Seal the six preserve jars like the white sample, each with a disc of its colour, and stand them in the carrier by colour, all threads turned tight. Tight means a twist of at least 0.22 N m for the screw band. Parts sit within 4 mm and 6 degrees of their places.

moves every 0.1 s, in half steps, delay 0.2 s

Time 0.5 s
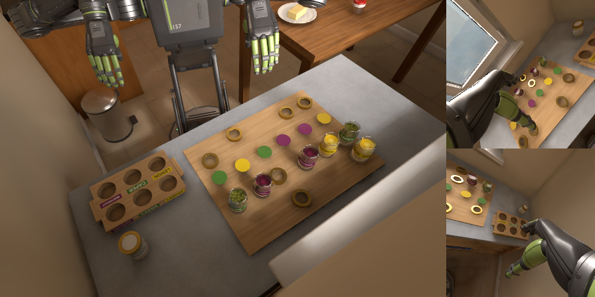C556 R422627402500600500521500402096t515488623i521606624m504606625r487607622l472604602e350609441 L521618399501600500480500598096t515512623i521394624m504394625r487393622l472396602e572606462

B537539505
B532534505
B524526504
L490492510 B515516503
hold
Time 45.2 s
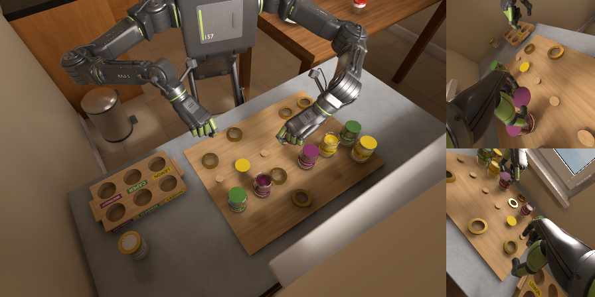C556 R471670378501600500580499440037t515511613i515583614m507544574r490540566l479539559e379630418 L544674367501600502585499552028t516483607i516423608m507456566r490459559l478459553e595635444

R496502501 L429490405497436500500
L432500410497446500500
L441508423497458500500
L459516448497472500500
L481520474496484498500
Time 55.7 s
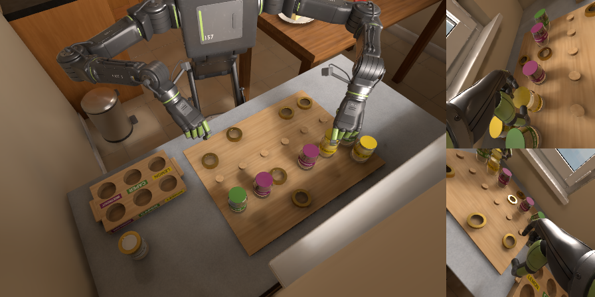C556 R471669379500600500580500440044t515507619i515589622m507544574r490540566l479539559e379630418 L581678376500600500539500592028t516482607i516423608m507456566r490459559l478460553e613632469

R585532549500502500500i500500501 L500510503
R589542553 L501506501t499498499i500504499m500500499r500499500
R585546552500502500500 Lt500499500i500501500
R571546543e570526467 Lt500501500i500499500m500500501r500501500
R547534530 Lt500504502i500497503m500500501r500501500
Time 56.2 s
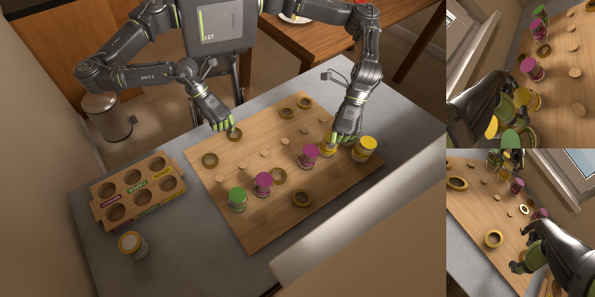C556 R494679392500600500579500439046t515505622i515589623m507544574r490540566l479539559e397636406 L582681376500600500539500592028t516482607i516423608m507456566r491458559l478460553e613633469

R526522519 Lt499505504i499495507
R510512510 L496498501t499505505m500501503r500500502l500501502
Lm500501505r500502503l500501504
Rt499500500 Lt500502502m500500506r500502503
L499494501t500503505i500496506m500500504r500500502l500500503
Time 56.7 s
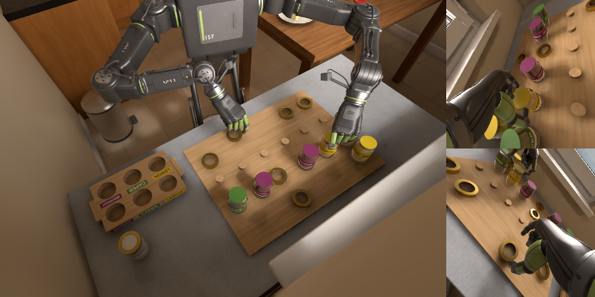C556 R501685396500600500579500438046t515505622i515589623m507544574r490540566l479539559e404639403 L582681376500600500539500592037t515489612i515417615m507457569r491460561l478461555e613633469

R499498501 L499482501t500506510i500497508r500500502
L497470500i500498506m500500501r500500502l501500502
L486462485500496500500t500502504i500498503r500500502e493480481
L474460467500490500500
L456466439500482500500m500500501r499499501l500500501
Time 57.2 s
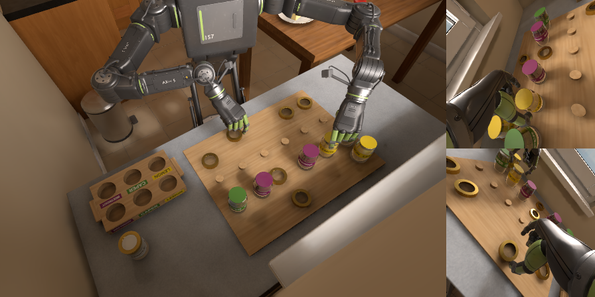C556 R501685396500600500579500438046t514505623i515589623m507544574r490540566l479539559e404639403 L581676374500600500538500592045t515495622i515413623m507456574r491461564l479461559e612631468

L442476415500474500500t499501500r499499501
L435490405499468499500r500499501
L433498403499466499500
L433510403499464499500
L436522406499464499500
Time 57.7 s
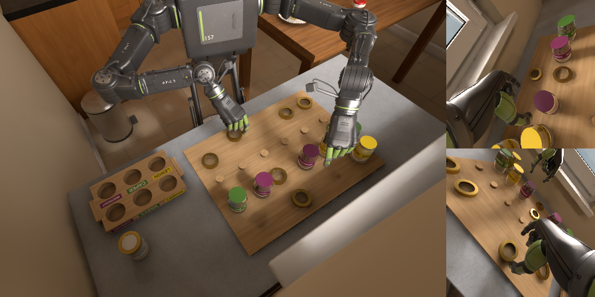C556 R501685396500600500579500438046t514505623i515589623m507544574r490540566l479539559e404639403 L566671351500600501514499599046t515495622i515412623m507456574r490460566l479461560e598628446

L446540422497470500500t501500500
L458552438497476500500
L476548463499486499500
L490536487499492499500
L500518500
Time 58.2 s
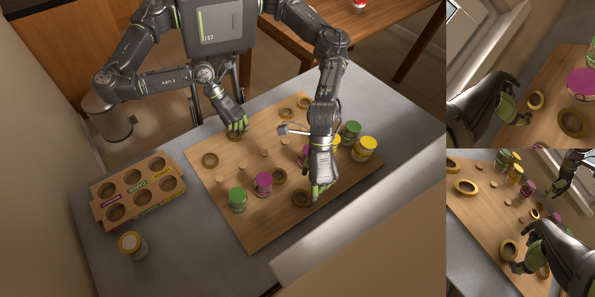C556 R501685396500600500579500439046t514505623i515589623m507544574r490540566l479539559e404639403 L553682332500600501490499599046t515495622i515412623m507456574r490460566l479461560e574631429

L501506504
hold
hold
hold
hold
hold
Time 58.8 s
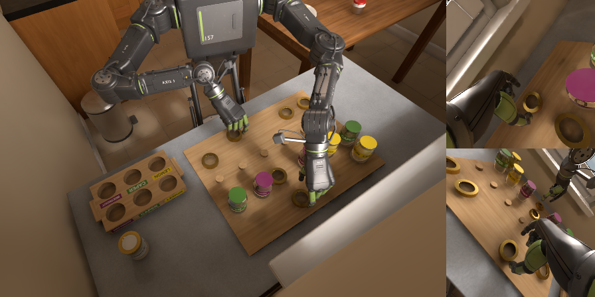C556 R501685396500600500579500439046t514505623i515589623m507544574r490540566l479539559e404639403 L553685331500600500488500599046t515495622i515412623m507456574r490460566l479461560e574633429

R499498501
L501498504
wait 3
Lt500501500i500499500
Lt500504501i502494501m499499511
Lt500509502i505489502m498490532
R500498503 Lt500514501i507489501m499461546
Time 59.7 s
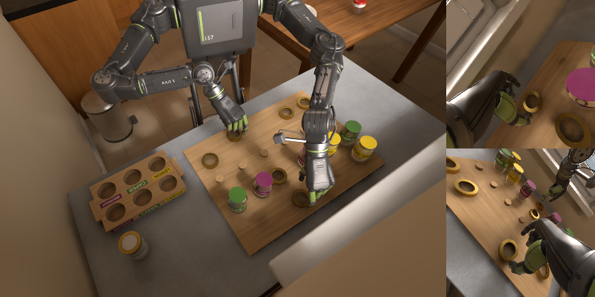C556 R501685396500600500579500439046t514505623i515589623m507544574r490540566l479539559e404639403 L554685332500600500488500599047t515496622i515411624m506456575r490460566l479461560e574633429

Lt500511500i506491500m501441536
Lt500507499i504494499m502457516
Lm501476501
Lm500490499
Lt500501500
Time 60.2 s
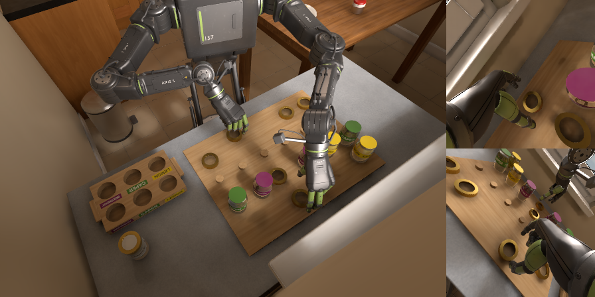C556 R501685396500600500579500439046t514505623i515589623m507544574r490540566l479539559e404639403 L554685332500600500488500599096t515511623i523395625m506402626r490460566l479461560e574633429

hold
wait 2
Ri501501500m500500501
Rt500496501i502505501m499501511
Rt501490502i505511502m498510532
Rt501487501i506511502m499539546
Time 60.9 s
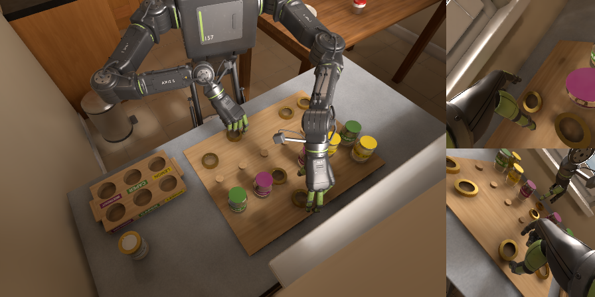C556 R501685396500600500579500439047t514505623i515590624m507544575r490540566l479539559e404639403 L553685332500600500488500599096t515512623i523397625m506394625r490460566l479461560e574633429

Rt501488500i506509500m501559536
Ri504505499m502543516
Ri502503499m501524501
Rm500510499
hold
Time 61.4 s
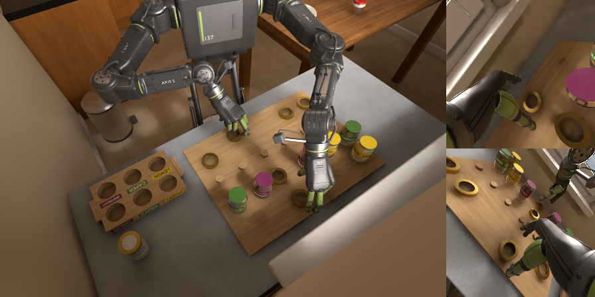C556 R501685396500600500579500439096t515488623i523605625m506599626r490540566l479539559e404639403 L553685332500600500488500599096t515512623i523397625m506394625r490460566l479461560e574633429

hold
hold
R500506503t500516501i500488500m500488500 L500506503t500489501i500510500m500512500e494498497
R500514503 L500514503
R500518503t500512500i500489500m500488500 L500516503t500487501i500510500m500512500
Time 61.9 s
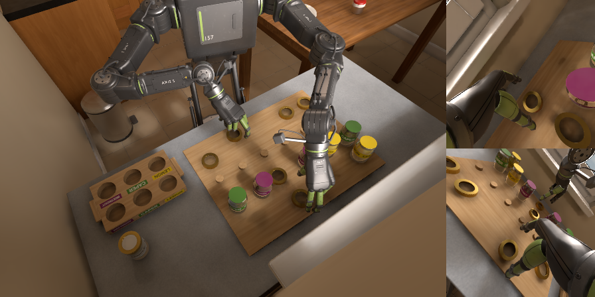C556 R501685396500600500579500439094t515492624i523601626m506603625r490540566l479539559e404640403 L554686332500600500488500599096t515509624i523400626m506397625r490460566l479461560e574633429

R500518503t500502500i500501500m500498500 L500518503t500497501i500498500m500501500
R500520503t500509500i500495500m500493500r500500498l500500499 L500520503t500491501i500502500m500504500r500500499l500500498
R500520503t500503500i500499500m500499500r500499500l500500501 L500522506t500498500i500500499m500501500r499500500l500500499
R500520503t500507500i500497500m500497500r500500499l500500499 L500520506t500493500i500504500m500505500r500500499l500500499
R500518503t500496500r500500501l500500501 L500518503t500489500i500506501m500507500r500500497l500500497
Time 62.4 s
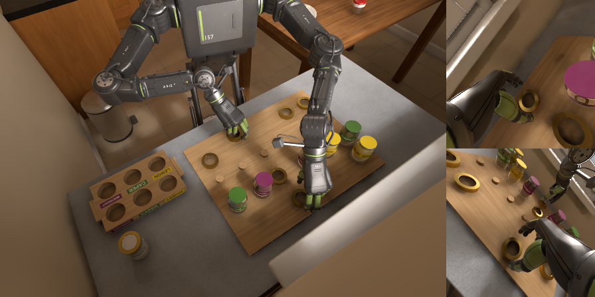C556 R500691396500600500579500439066t515509624i523589626m506590625r490540565l479539559e404643404 L553692332500600500488500599071t515495625i523409626m506408625r490460565l479461559e573635429

R500516503 L500516503t500502499i500502500m500501500r500500501l500500501
R500514503 L500514503t500497500i500504500m500503500r500500501l501500501
R500510503 L500510503t500506499i500499499m500498500r500500502l500500502
R499508501t500506500i500495500m500494500 L500506503t500497500i500504500m500506500r500500501l500500501
R499506501t500512500i500489500m500488500 L500504503t500491500i500511500m500512500
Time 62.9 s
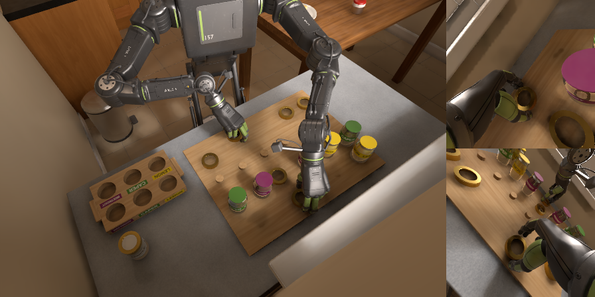C556 R501696396500600500579500439069t515505624i523588626m506589625r490540566l478539560e404646405 L554696332500600500488500599063t515491625i523413626m506413625r490460565l479461559e573638429

R501504501t500511500i500489500m500488500 L500504503t500489500i500512500m500512500
Rt500500499i500501500m500499500 Lt500500499i500499500m500499500
Rt500505499i500499499m500500499r500500499l501500499 L498502504t500494499i500500499m500500499r500500499l501500499
R498502504t501512499i500496499m500497499r500500497l501500497 Lt501487498i500503499m500503498r500500497l501500497
Rt501515499i500493499m500495499 Lt501485499i499506500m500505499
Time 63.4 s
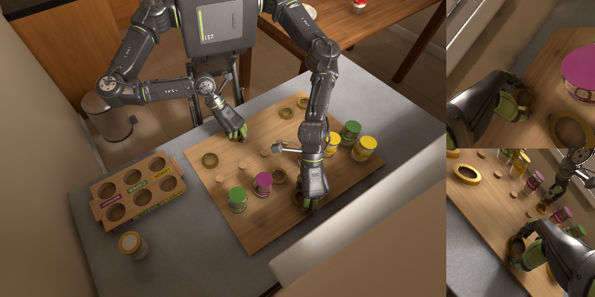C556 R501697396500600500579500438056t515511624i523583626m506582625r490540566l479539560e404646405 L554697332500600500488500599055t515489624i524418626m506419625r490460566l479461559e572638429

Rr500500497l501500497 Lt501483498i499509500m500509499r500500497l501500497
R500498500t502517498i499491499m500491499r500500497l501501497 L500498500r500500497
R500486500r500500497 L501486501r500500497l500500498
R503468494i499491500r500500497l500500498 L501468504500502500500r500500497l500500498
R511444473r500500497l500500498 L505434511500510500500r500500497l500500498
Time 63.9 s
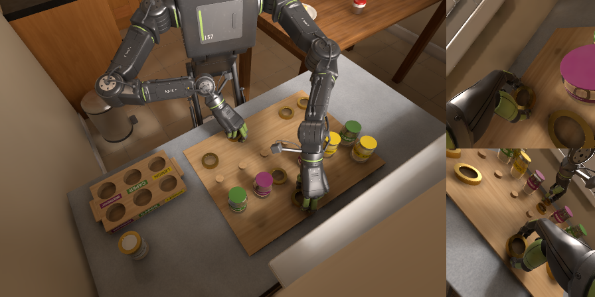C556 R500696396500600501579500439052t515513624i524581625m506580625r490540561l479540555e404646405 L553697332500600500488500599052t515487624i523419626m506420625r490460561l479461555e572638429

R520432448e520454481 L513410526500518500500e542458515
R532432423 L530406546500526500500r500499498l500499498e568456537
R537438405i499491499r500501498l500501499 L545416568500532500500
R540446399 L554436584500536500500
R540454396 L560456595501538501500r499499499l500499499
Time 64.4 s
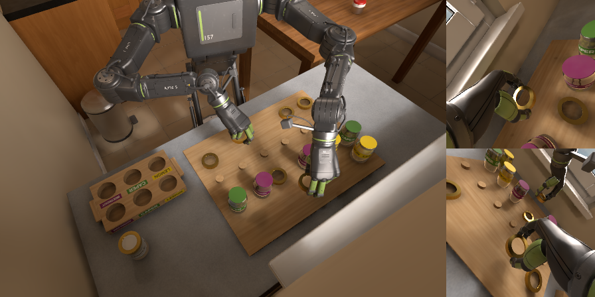C556 R507680379500600501579500439052t515513624i524581626m506580625r490540558l479540553e411635400 L559676341500600500507500600052t515487624i523419626m506420625r491459557l479460552e588629437

R538458392r499501499l500501499 L562472601501538501500
R537464391 L564484602501538501500
R535472398 L560498595501532501500r500498499l500499500
R532484406r500502499 L554506586501524499500e546502578
R522498436 L536510562501516499500
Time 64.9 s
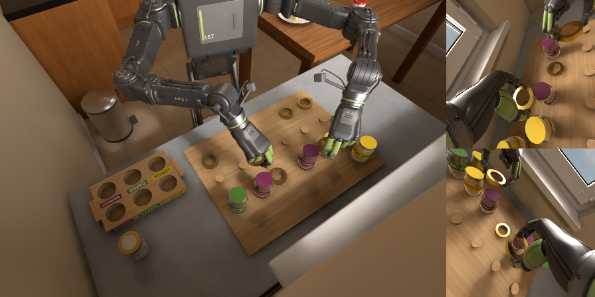C556 R518670349500600501579501439052t515513624i524581625m506580625r490541556l478541551e430630397 L576669367500600499540501592052t515487624i523419626m506420625r490458556l478459551e609630460

R510508463e538496503 L520508536501508501500
R500506483 L505504517501504501500
L500500506
R496500501
hold
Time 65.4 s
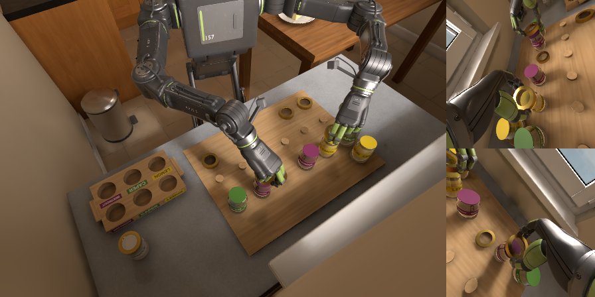C556 R522671339500600500579500439052t515513624i523581625m506580625r490543556l478541551e440629397 L582671376500600500547500588052t515487624i523419626m506420625r490457556l478458551e613630469

hold
hold
hold
L496498501
R494498503 L494498500
hold
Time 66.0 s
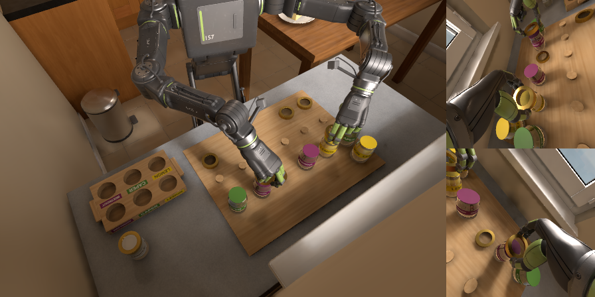C556 R522671339500600500579500438052t515513624i523581626m506580625r490543556l478541551e440629397 L582671376500600500547500588052t515487624i523419626m506420625r490457556l478458551e613630469

hold
hold
R499508501 L499506501
R497516500 L499514499
R494520500 L500518497
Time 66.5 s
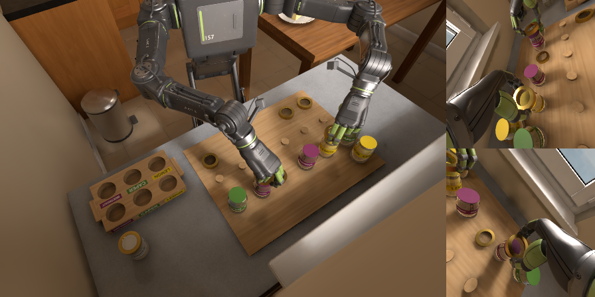C556 R522671339500600500579500438052t515513624i523581625m506580625r490543556l478541551e439630397 L582672376500600500547500588052t515487624i523419626m506420625r490457556l478458551e613630469

R496518501 L499518499
R497516503 L499512501
R497510503t501513499i499493499m500494499 L497508503t501488499i499507499m500506499
R497506503t500504500i500498500m500498500 L497504503t500496500i500502500m500502500
R497502500t500499500i500501500m500501500 Lt500501500i500499500m500499500
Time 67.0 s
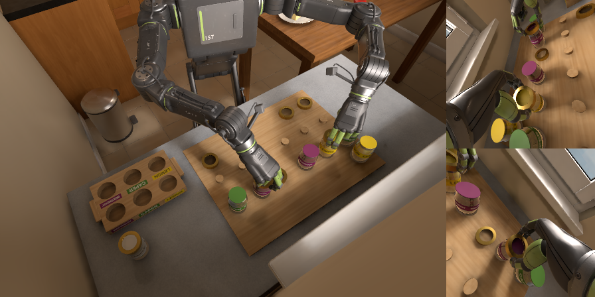C556 R521677339500600500579500438052t515513624i523581625m506580625r490543556l478541551e439633397 L582677375500600500547500588052t515487624i523419626m506420625r490457556l478458551e613632469

Rt500497500i500503500m500503500 L499498501t500503500i500496500m500497500
Rt500496500i500505500m500505500 Lt500504500i500495500m500495500
Rt500493500i500507500m500507500r500498504l500500503 Lt500507500i500493500m500493500r500502503l501502502
R498494504t500495500i500505500l500499503 L496496501t500505500i500496500r500503504l500501503
R498482504i500502500r500498507l501498506 L497484503r500502507l500502505
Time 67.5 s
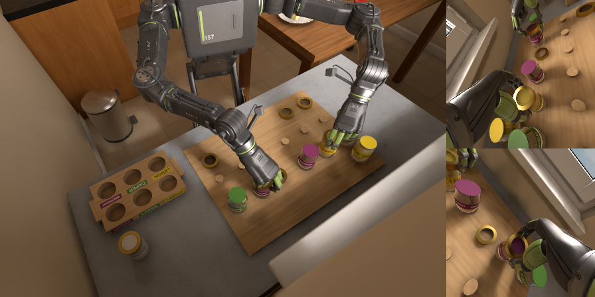C556 R521678339500600500579500438061t515509624i524586625m506584625r490543556l478541551e439633397 L582678375500600500547500588061t515491624i523414626m506416625r490457556l478458551e613632469

R496470504 L496468504
R483460511r500500504l500500503 L488460517500502500500r500501503l500500502
R465458524r500500502l500500502 L478462535500504500500r500500502l501500502
R439474541r500500502 L460480563500506500500r500500502
R416494557 L445500585501508499500
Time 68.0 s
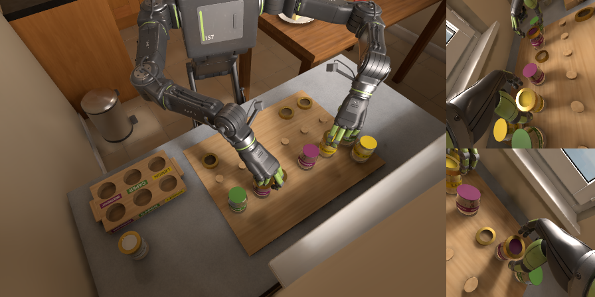C556 R519671340500600500579500438069t515505624i524589625m506589625r490541564l478540558e434630397 L581671378500600500548500588069t515495624i524411626m506412625r490460564l478460557e614630471

R406512564r500500501l500500501e388508518 L439516596501510499500r500500501l500500502
R406522564 L439526596500512500500r500500501
R406532564 L441534597501512501500
R410538563 L442538593501512501500
R418542556 L447540586501510501500e505498540
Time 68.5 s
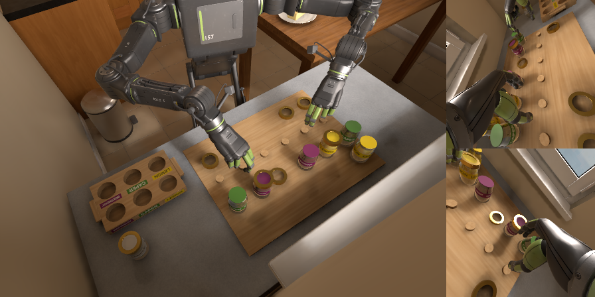C556 R496672356500600499579499438069t515505624i524589625m506589625r490540566l478539560e404633402 L566674401501600499555500583069t515495624i523411626m506411625r490460566l478461559e618631487

R431544549 L453538575501508501500
R454538533 L466528554
R477528516 L481518532500502500500
R491516505 L493510513
hold
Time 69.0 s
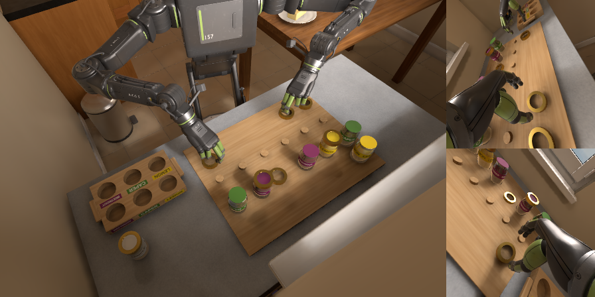C556 R479683368501600500579499438069t515505624i524589625m506589625r490540566l478539560e388637412 L554684421500600500561500579069t515495624i523411626m506411625r490460566l478461560e619631495

L499500501
R498498504
hold
hold
hold
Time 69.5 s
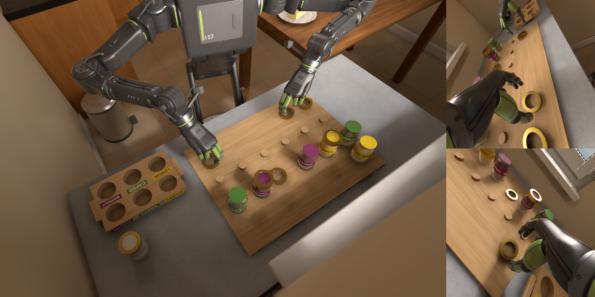C556 R478685368500600500579500439069t515505624i524589625m506589625r490540566l478539560e388637412 L553685421500600500561500579069t515495624i523411626m506411625r490460566l478461560e619631495

hold
hold
R500498500
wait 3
R500510503 L500510503
R501524501 L500524503
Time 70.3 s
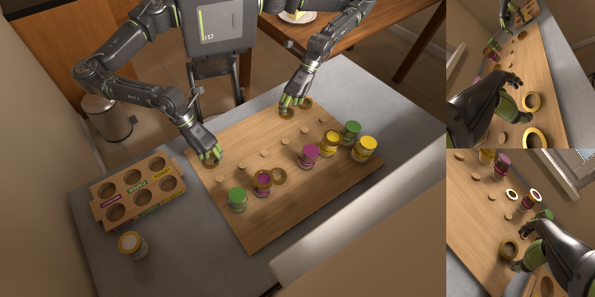C556 R478685368500600500579500438069t515505624i524589625m506589625r490540566l478539560e388637412 L553685421500600500561500579069t515495624i523411626m506411625r490460566l478461560e619631495

R501534501 L500534503
R501536501 L499536501
R500534503 L499532501
R500526503t500506500i500494500m500494500 L499524501t500494500i500505500m500506500
R500518503t500512500i500488500m500488500 L500516503t500488500i500511500m500512500
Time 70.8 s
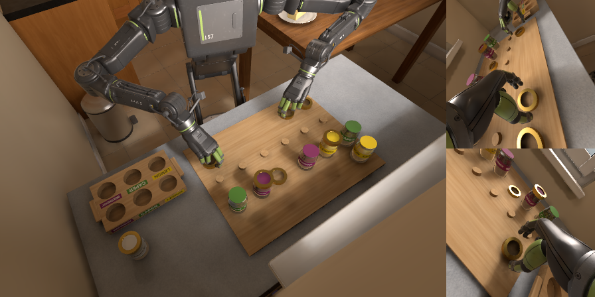C556 R479693368500600501579500438069t515505624i524589625m506589625r490540566l478539560e389641412 L553693421500600500561500579069t515495624i523411626m506411625r490460566l478461560e619634495

R499510501t500512500i500489500m500488500 L499510501t500488500i500511500m500512500
R499504501t500501500i500501500m501500500 L500504500t500491500i500505500m500505500
Rt500506500i500499500m500499499r500500499l501500499 Lt500497500i500500499m500501500
Rt500513499i499496500m500496499r500500497l501500497 L500502503t500490499i500502499m500503499r500500498l501500498
Rt500515498i499493499m500493498 Lt501484498i499506499m500507498r500500497
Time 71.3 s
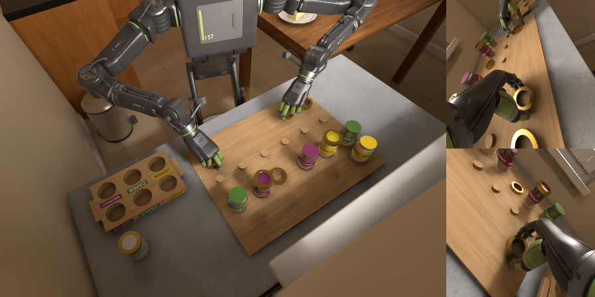C556 R479696368500600500579500438056t515511625i524582626m506582626r490540566l478539560e389643412 L553696421500600499561501579054t515489625i524419626m506420626r490460566l478461560e619634495

Rr500500497l501500497 Li499507500r500500497l501500497
R500496500t501516498i499491499m500491498r500500497 L499498501t501483498i499509500m500509498r500500497
R500482500m500491499l500500498 L499486501r500500497l500500498
R500462497r500500497l500500498 L504468499r500500497l500500498
R509434480500504500500e515470483 L523446487r500500497l500500498
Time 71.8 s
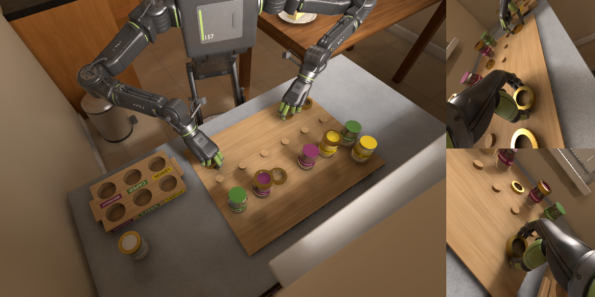C556 R479696368500600501579500438053t515513624i523581625m506581625r490540561l479539555e389642412 L553696421500600500561500579053t515487624i524419625m506420625r490460562l479460556e619634495

R522414460500508500500i500492499r500501497l500501498e531458471 L545432472500498500500
R539414436500510500500 L566434454500496500500r500499497l500499498
R548426416500512500500 L582440444500496500500
R554440403500512500500r499501499l500501498 L590446437500494500500
R554452400499512501500 L591452436500494500500r499499499l500499498
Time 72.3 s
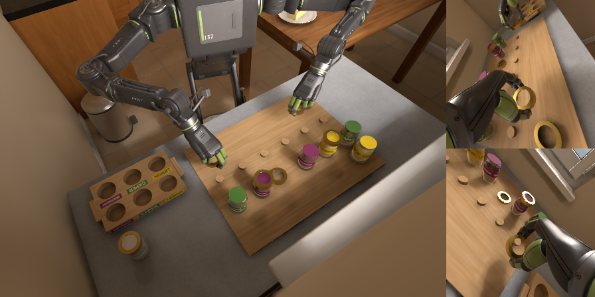C556 R485678357500600501575500434053t515513624i524580625m506580625r490541558l479540553e400633404 L565681413500600500560500580053t515487624i524419626m506420625r490460558l479460553e619630496

R554466403497512500500 L591458436500496500500e497492465
R548482411497510500500r500501499 L590464437500496500500e495492460
R533498436497506500500 L588472439499494499500r500498499
R517510465497504500500 L578482446
R505510485 L553492463
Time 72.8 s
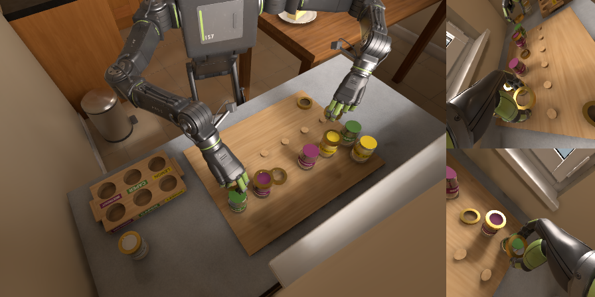C556 R500669330499600501568501427053t515513624i524580625m506580625r490542556l478541551e427629397 L591670395499600500556500583053t515487624i524419626m506420625r490459557l478459551e618629486

L526504481
R494498503499500499500 L510506493500498497500
R496498504
hold
hold
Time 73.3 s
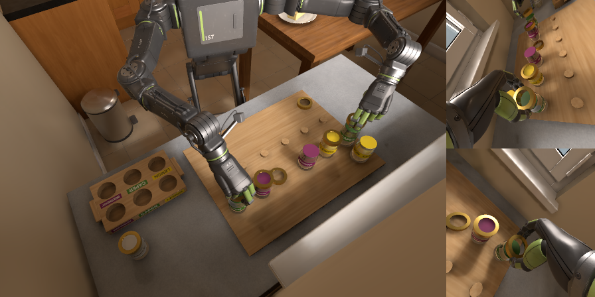C556 R502670327500600500567500426053t515513624i524580625m506580625r490542556l478541551e429629397 L602670388500600500555500584053t515487624i524419626m506420625r490457556l478459551e617629481

R499498501
hold
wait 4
R494496503
hold
hold
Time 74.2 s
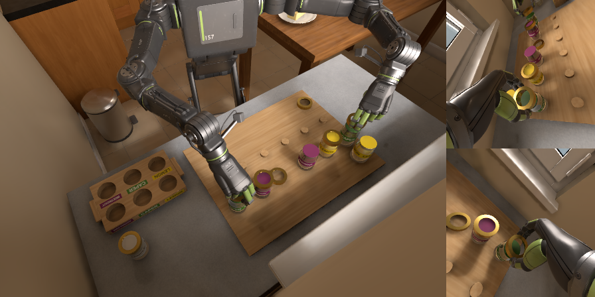C556 R502671327500600500567500426053t515513624i524580625m506580625r490542556l478541551e429630397 L602671388500600500554500584053t515487624i524419626m506420625r490457556l478459551e617629481

hold
R499508501 L497508500
R499518501 L496516498
R496522501 L496520498
R496520501 L497520500
